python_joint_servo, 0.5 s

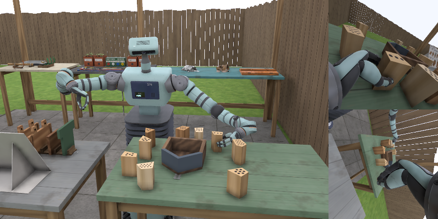R joints 68 73 -27 95 137 -87 -50, 567 -244 1047, 52 11 -85, -20 98 0, 0, tips 13 36 104, 18 44 105, 3 42 105. L joints 27 54 18 54 146 -96 24, 528 477 873, 5 -95 -32, -100 -6 1, 37, tips 12 -14 105, 17 -63 105, 3 -64 105. Torso joints 177. Base. Camera 1934 417 1491, -94 -15 -30, -15 99 -2
right.servo_j([1.191, 1.276, -0.480, 1.656, 2.395, -1.525, -0.878])
right.gripper.move(0.000)
right.move_thumb(0.013, 0.036, 0.104)
right.move_index(0.018, 0.044, 0.105)
right.move_middle(0.003, 0.042, 0.105)
left.servo_j([0.470, 0.945, 0.319, 0.948, 2.541, -1.674, 0.411])
left.gripper.move(0.037)
left.move_thumb(0.012, -0.014, 0.105)
left.move_index(0.017, -0.063, 0.105)
left.move_middle(0.003, -0.064, 0.105)
torso.move(0.177)
base.move(0.000, 0.000, 0.000)

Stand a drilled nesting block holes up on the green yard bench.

right.servo_j([1.191, 1.276, -0.480, 1.655, 2.395, -1.525, -0.879])
right.move_thumb(0.013, 0.039, 0.103)
right.move_index(0.018, 0.042, 0.104)
right.move_middle(0.003, 0.041, 0.104)
left.servo_j([0.470, 0.946, 0.318, 0.947, 2.541, -1.674, 0.411])
left.gripper.move(0.040)
left.move_thumb(0.012, -0.012, 0.105)
left.move_index(0.017, -0.065, 0.105)
left.move_middle(0.003, -0.066, 0.105)
